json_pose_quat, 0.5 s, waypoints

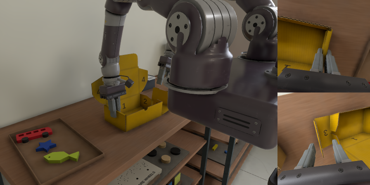R 466 -203 124, 0 35 -94, 0 94 35, 48. L 461 97 59, -12 1 -99, -2 100 1, 11. Base. Camera -163 557 428, 68 -65 -34, -69 -73 0
{"right": {"position": [0.466, -0.203, 0.124], "rotation": [0.001, 0.000, -0.984, -0.176], "gripper": 0.048}, "left": {"position": [0.461, 0.097, 0.059], "rotation": [0.061, 0.011, -0.998, -0.003], "gripper": 0.011}, "base": [0.000, 0.000, 0.000]}

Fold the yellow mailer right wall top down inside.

{"right": {"position": [0.465, -0.189, 0.034], "rotation": [0.004, 0.001, -0.984, -0.180]}, "left": {"position": [0.460, 0.098, 0.052], "rotation": [0.065, 0.011, -0.998, -0.003], "gripper": 0.003}, "base": [0.000, 0.000, -0.001]}
